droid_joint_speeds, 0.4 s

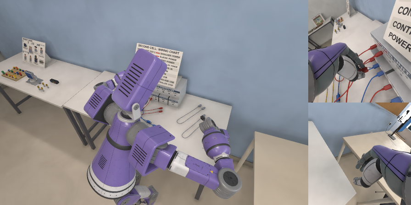R joints 82 71 -68 127 41 -88 94, 467 -307 192, 7 6 -100, 78 -62 2, 25, tips 15 27 124, 24 67 125, 7 66 125, -10 41 66. L joints 57 64 -32 89 32 -110 117, 443 541 153, 10 5 -99, 35 -94 -1, 8, tips 15 -35 125, 24 -58 126, 6 -59 126, -10 -43 56. Torso joints 468. Base. Camera -219 -502 1113, 48 54 -69, 72 -69 -3

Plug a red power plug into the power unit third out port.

[0.00, 0.00, 0.00, 0.00, 0.00, 0.00, 0.00, 0.73, 0.000, 0.000, 0.000, 0.000, 0.000, 0.000, 0.000, 0.000, 0.000, 0.000, 0.000, 0.000, -0.06, -0.07, -0.03, -0.11, -0.07, 0.12, 0.03, 1.00, 0.000, -0.009, -0.003, 0.000, 0.003, -0.001, 0.000, 0.002, -0.003, 0.000, 0.000, 0.000, 0.000, 0.000, 0.000, 0.000]
